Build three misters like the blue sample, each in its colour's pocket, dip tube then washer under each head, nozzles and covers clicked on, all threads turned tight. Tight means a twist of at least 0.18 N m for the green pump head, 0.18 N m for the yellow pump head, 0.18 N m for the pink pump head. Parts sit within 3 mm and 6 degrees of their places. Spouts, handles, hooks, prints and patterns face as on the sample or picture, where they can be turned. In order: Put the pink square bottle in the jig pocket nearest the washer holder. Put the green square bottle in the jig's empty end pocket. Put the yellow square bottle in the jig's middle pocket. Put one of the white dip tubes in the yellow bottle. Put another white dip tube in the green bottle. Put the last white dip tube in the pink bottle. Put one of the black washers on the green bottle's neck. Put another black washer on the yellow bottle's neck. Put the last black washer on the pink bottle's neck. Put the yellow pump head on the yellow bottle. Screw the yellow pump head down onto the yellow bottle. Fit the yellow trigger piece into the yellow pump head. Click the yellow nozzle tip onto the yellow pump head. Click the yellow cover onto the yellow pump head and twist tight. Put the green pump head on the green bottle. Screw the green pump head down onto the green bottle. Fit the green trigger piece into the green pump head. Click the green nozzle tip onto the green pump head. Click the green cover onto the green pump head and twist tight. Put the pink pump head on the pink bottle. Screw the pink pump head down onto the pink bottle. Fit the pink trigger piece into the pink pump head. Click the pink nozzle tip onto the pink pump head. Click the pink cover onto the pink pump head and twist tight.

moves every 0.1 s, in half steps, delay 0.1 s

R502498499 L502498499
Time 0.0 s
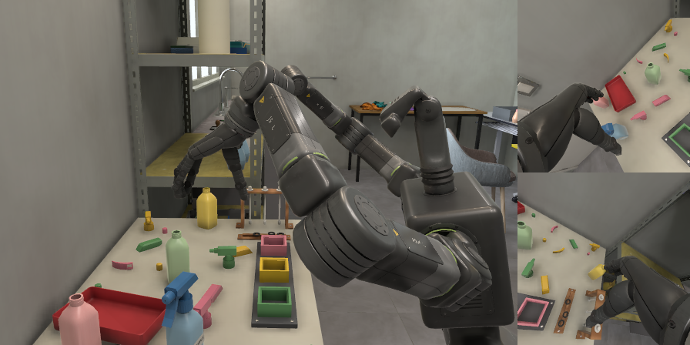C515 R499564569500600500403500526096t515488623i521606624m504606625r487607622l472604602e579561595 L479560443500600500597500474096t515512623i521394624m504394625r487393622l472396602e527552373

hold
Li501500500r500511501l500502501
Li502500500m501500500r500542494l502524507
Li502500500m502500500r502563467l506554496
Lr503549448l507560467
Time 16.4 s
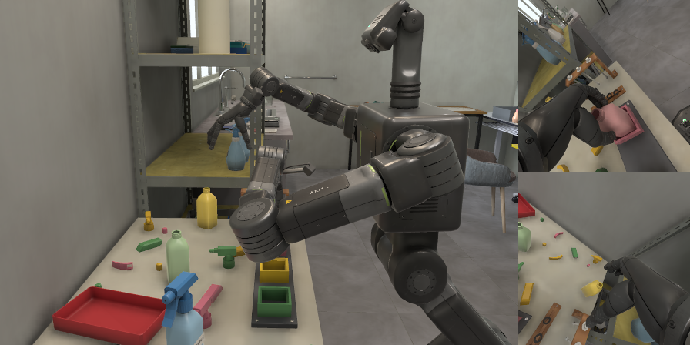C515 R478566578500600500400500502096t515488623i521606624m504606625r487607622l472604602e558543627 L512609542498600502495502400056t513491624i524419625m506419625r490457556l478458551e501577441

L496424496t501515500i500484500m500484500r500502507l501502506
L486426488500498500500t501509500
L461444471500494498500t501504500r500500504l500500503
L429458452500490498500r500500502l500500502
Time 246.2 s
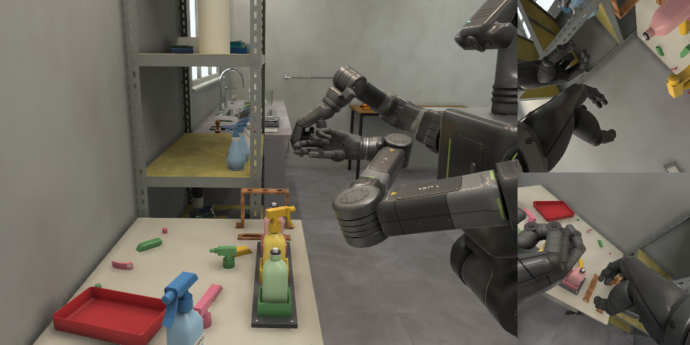C515 R536564549499600500400499502031t515524624i524569626m506570625r490540566l479539559e614543600 L530556512410496457542502409053t515487625i523419626m507419625r490460566l479461560e550573444

R498500498
hold
hold
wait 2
B500496500
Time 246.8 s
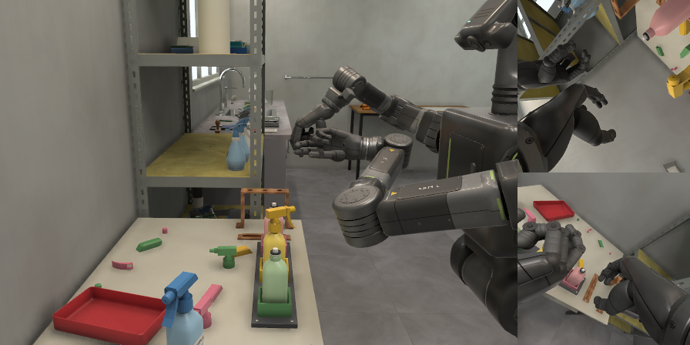C515 R536564549499600500400499502031t515524624i524569626m506570625r490540566l479539559e614543600 L530556512410496457542502409053t515487625i523419626m507419625r490460566l479461560e550573444

B501490500
B502482500
B502475500
B502469499
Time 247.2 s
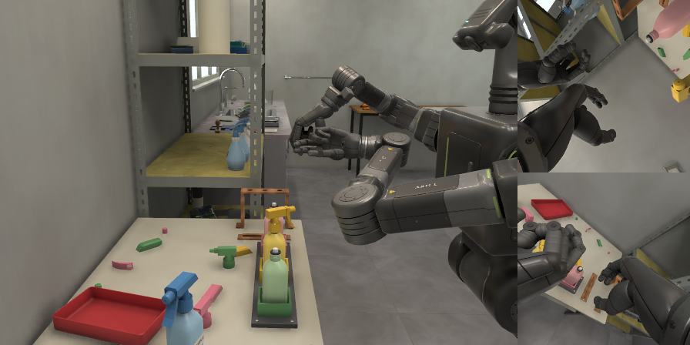C515 R536564555499600500400499502031t515524624i524569626m506570625r490540566l479539559e614543606 L529556518410496458542502409053t515487625i523419626m507419625r490460566l479461560e550573451

B503463499
B504457499
B505451500
B505447500
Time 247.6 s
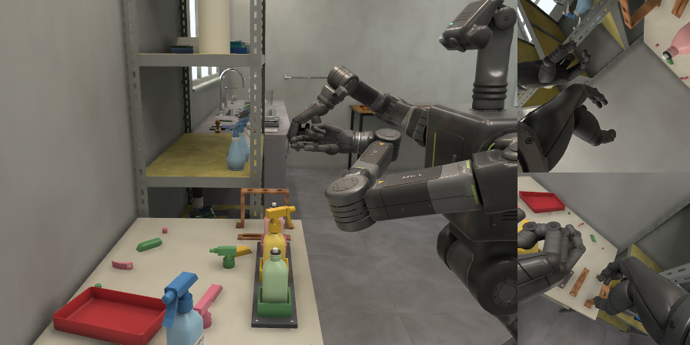C515 R535564573499600500400499502031t515524624i524569626m506570625r490540566l479539559e613543624 L529556536409496458542502409053t515487625i523419626m507419625r490460566l479461560e549573468

B505444499
B505443499
B505441499
B505440499
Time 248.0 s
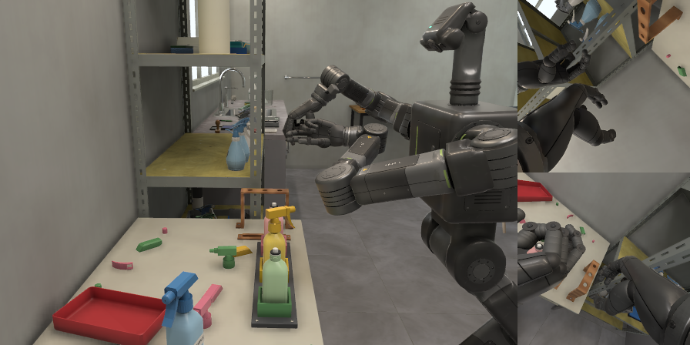C515 R533565597499600500400499502031t515524624i524569626m506570625r490540566l479539559e612543648 L527556561409496458542502409053t515487625i523419626m507419625r490460566l479461560e547573492

B505441499
B505442499
B505444500
B505448500
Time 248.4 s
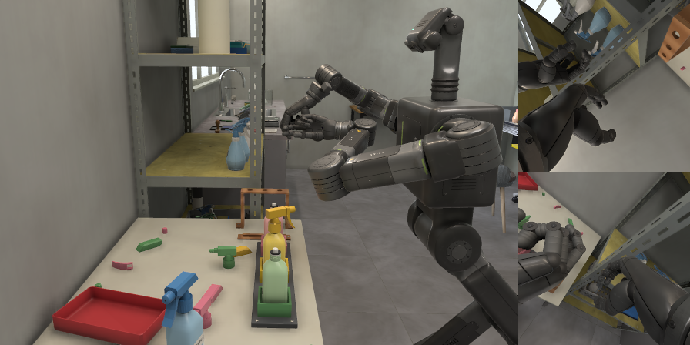C515 R532565622499600500400499502031t515524624i524569626m506570625r490540566l479539559e611543672 L526556585409496458542502409053t515487625i523419626m507419625r490460566l479461560e545573516

B504452499
B503457499
B503463499
B503469500
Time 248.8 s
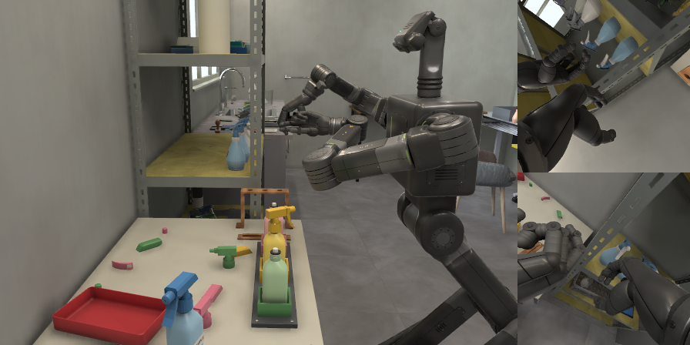C515 R531565641499600500400499503031t515524624i524569626m506570625r490540566l479539559e609542691 L525556604409496458542502409053t515487625i523419626m507419625r490460566l479461560e544573535

B503474500
B502482500
B501489500
hold
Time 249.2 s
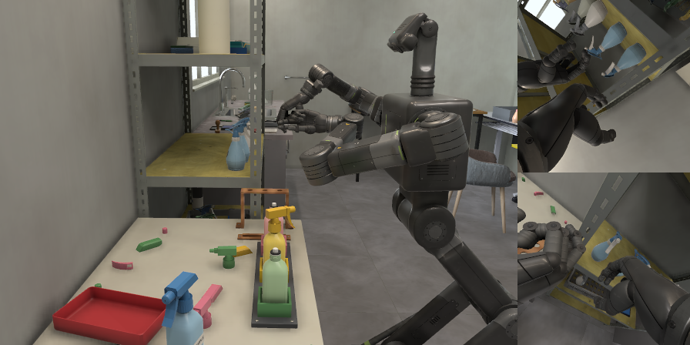C515 R531565649499600500400499503031t515524624i524569626m506570625r490540566l479539559e609542699 L524556613409496458542502409053t515487625i523419626m507419625r490460566l479461560e543573543

hold
hold
hold
hold
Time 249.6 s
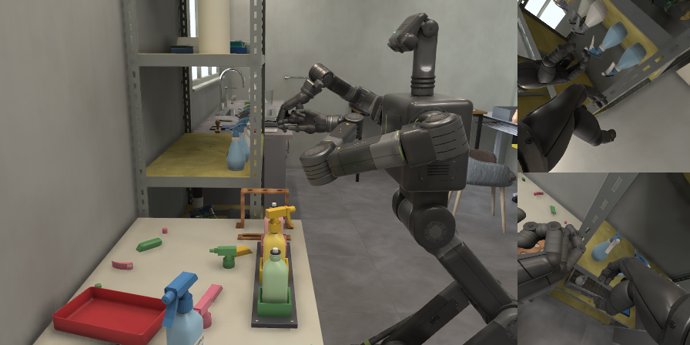C515 R531564648499600500400499503031t515524624i524569626m506570625r490540566l479539559e609542699 L524556612409496458542502409053t515487625i523419626m507419625r490460566l479461560e544573543

hold
hold
hold
hold
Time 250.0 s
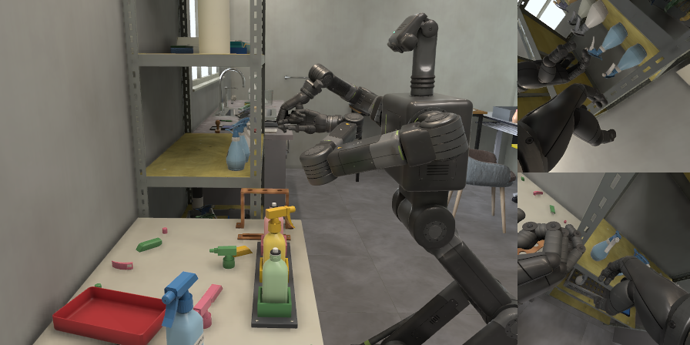C515 R531565649499600500400499503031t515524624i524569626m506570625r490540566l479539559e609543699 L524556612409496458542502409053t515487625i523419626m507419625r490460566l479461560e544573544

hold
hold
Le498492504
Le488466502
Le482440503
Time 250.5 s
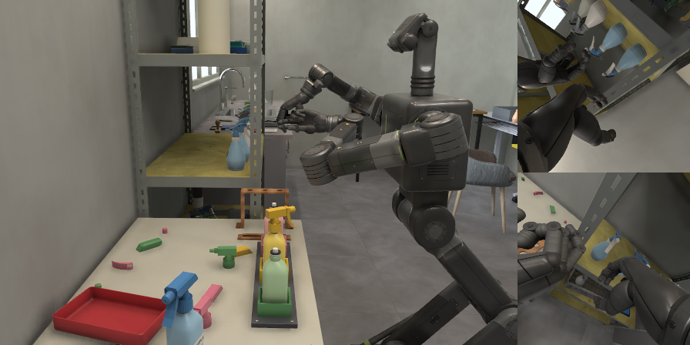C515 R531565649499600500400499503031t515524624i524569626m506570625r490540566l479539559e609543699 L524556612409496458542502409053t515487625i523419626m507419625r490460566l479461560e543570544

Le482424505
Le486424504
Le490426506
Le494428506
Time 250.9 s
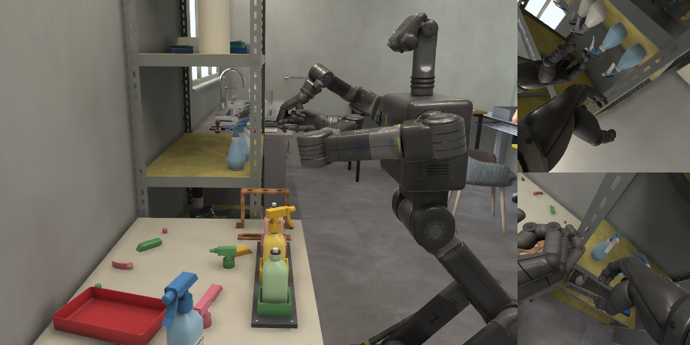C515 R531564649499600500400499503031t515524624i524569626m506570625r490540566l479539559e609542699 L524556612409495458542502409053t515487625i523419626m507419625r490460566l479461560e539555544

L500494496e498428506
L500474486e498432498
L499452472e494446486
L499434456e491422470
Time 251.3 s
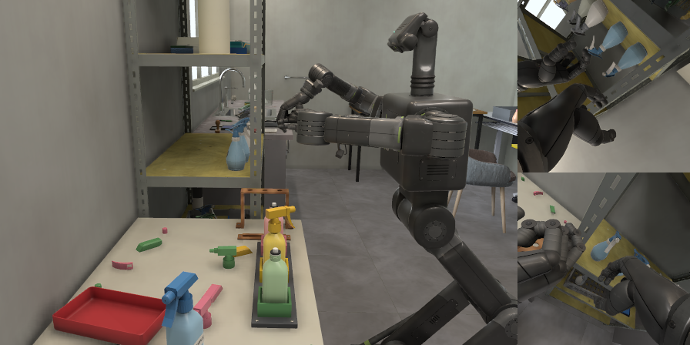C515 R531564649499600500400499503031t515524624i524569626m506570625r490540566l479539559e609542699 L524555612409495458542502409053t515487625i523419626m507419625r490460566l479461560e539545544

L498426446e497394460
L498412438e503384452
L498398436e512378440
L498390450e530372445
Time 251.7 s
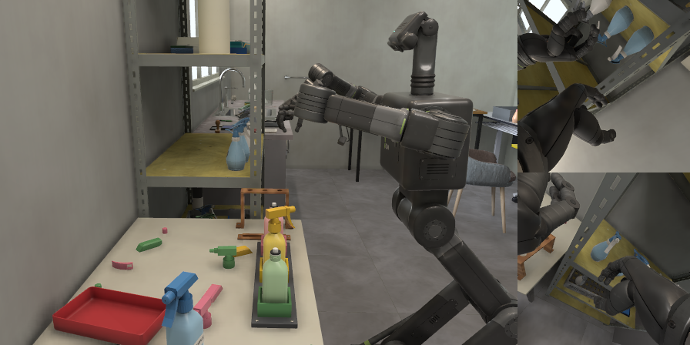C515 R531565649499600500400499503031t515524624i524569626m506570625r490540566l479539559e609542699 L524538600409495459541502409053t515487625i523419626m507419625r490460566l479461560e538521532

L501384482e551368464
L503394524e560394500
L504412566e555438540
L503428584
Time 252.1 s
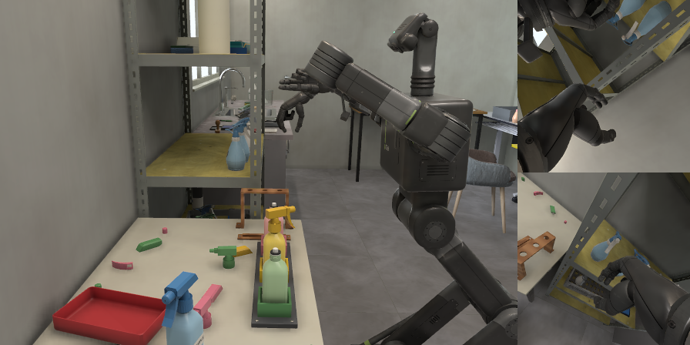C515 R531564649499600500400499503031t515524624i524569626m506570625r490540566l479539559e609543699 L524517599409496458542502409053t515487625i523419626m507419625r490460566l479461560e548500530

L502444568
L499458540
L498478512
L498492500
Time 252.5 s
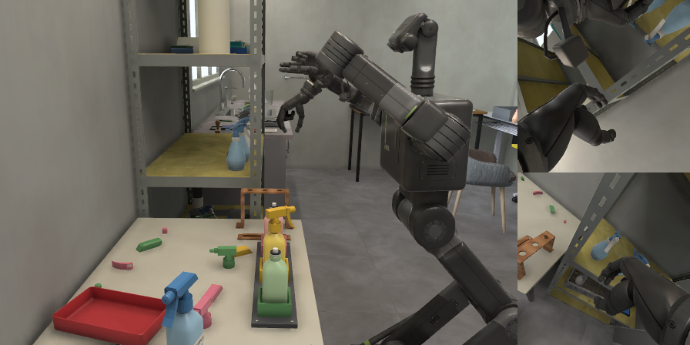C515 R531565649499600500400499503031t515524624i524569626m506570625r490540566l479539559e609543699 L524507612409496458542502409053t515487625i523419626m507419625r490460566l479461560e553498537

hold
hold
hold
hold
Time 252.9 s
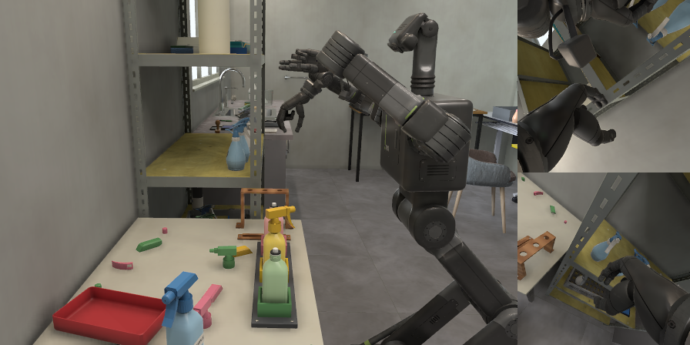C515 R531564649499600500400499503031t515524624i524569626m506570625r490540566l479539559e609543699 L524506612409496458542502409053t515487625i523419626m507419625r490460566l479461560e553498537

hold
L498500496
hold
hold
hold
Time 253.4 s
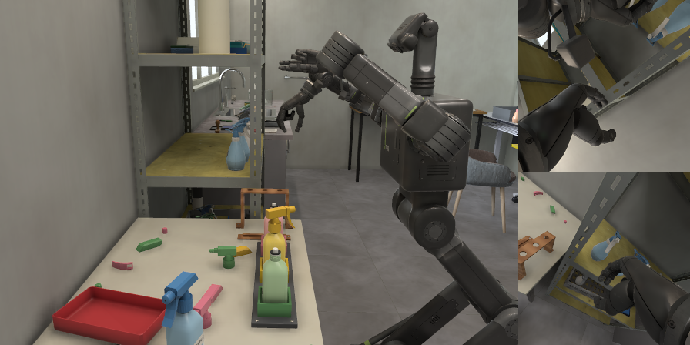C515 R531564649499600500400499503031t515524624i524569626m506570625r490540566l479539559e609543699 L524506612409496458542502409053t515487625i523419626m507419625r490460566l479461560e553498537

B500497500
B500488500
B500475499
B499464499
B499459499
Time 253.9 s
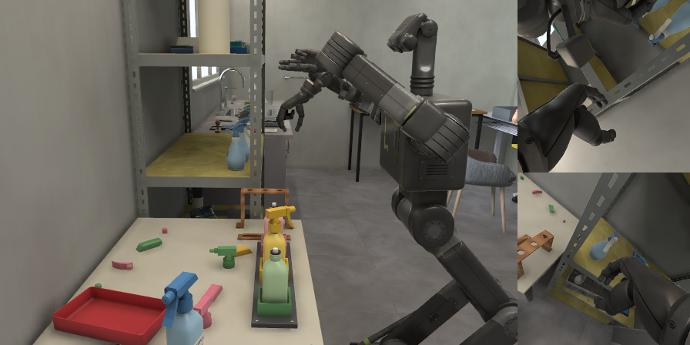C515 R531564654499600501400499503031t515524624i524569626m506570625r490540566l479539559e610543708 L524506617409496459541502409053t515487625i523419626m507419625r490460566l479461560e553498547

B499462500
B500471499
B500486500
hold
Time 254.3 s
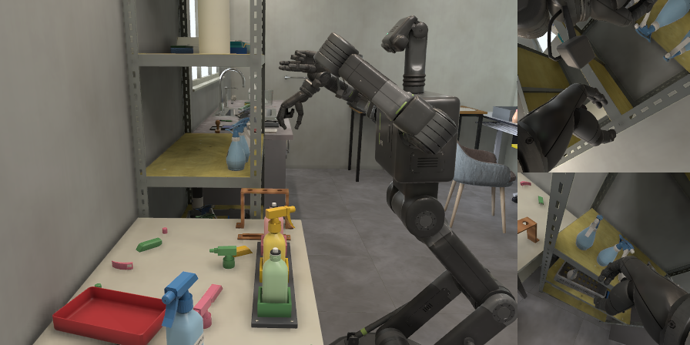C515 R532565672499600499400499503031t515524624i524569626m506570625r490540566l479539559e610542720 L525507636409495459541501409053t515487625i523419626m507419625r490460566l479461560e553498558

hold
hold
hold
hold
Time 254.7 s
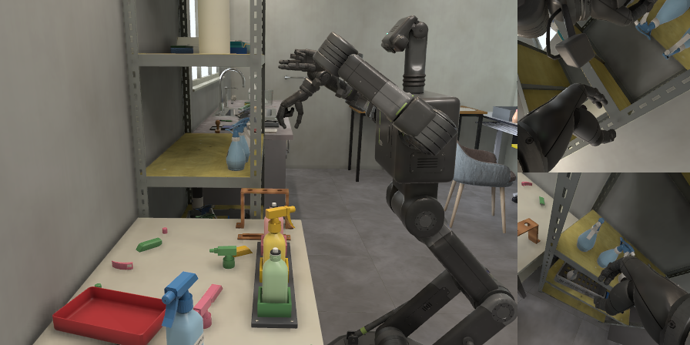C515 R532564668499600501400499503031t515524624i524569626m506570625r490540566l479539559e610543720 L525506631409496459541502409053t515487625i523419626m507419625r490460566l479461560e553498558

hold
hold
hold
hold
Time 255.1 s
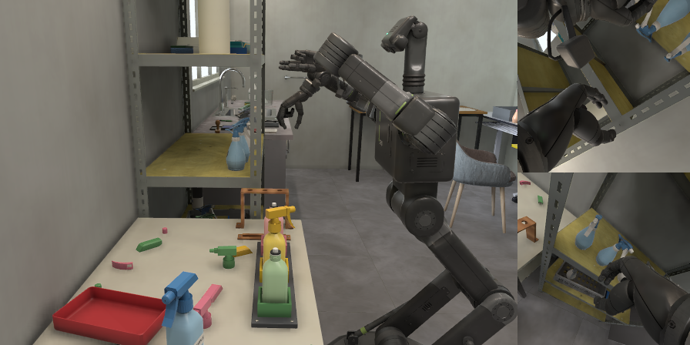C515 R532565671499600500400499503031t515524624i524569626m506570625r490540566l479539559e611543720 L525507634409495459541502409053t515487625i523419626m507419625r490460566l479461560e554498558

hold
L495518484e506488490
L489540464e509474474
L484560430502496498500e501476458
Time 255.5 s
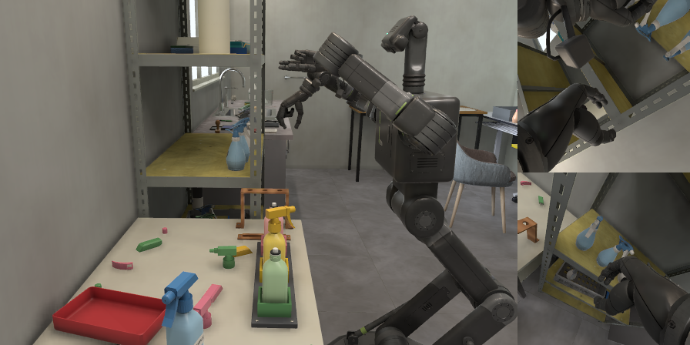C515 R532565670499600500400499503031t515524624i524569626m506570625r490540566l479539559e611543720 L524509631409495459541502409053t515487625i523419626m507419625r490460566l479461560e554496555

L483570405504488494500e482496455
L486572386508472488500e473514463
L490564380511454480500e483510477
L496550378517440475500e505488484
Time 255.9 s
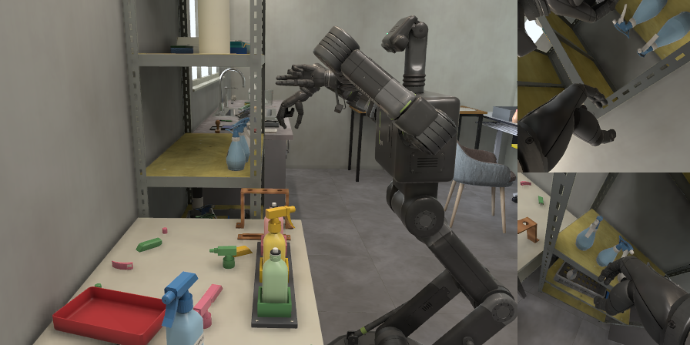C515 R532564670499600500400499503031t515524624i524569626m506570625r490540566l479539559e611543720 L522523612414502448552502414053t515487625i523419626m507419625r490460566l479461560e550496547

L500538372523430475500e531458481
L504530370531424477500e547442478
L502526366537416477500e545446469
L498530364541412481500e529464461
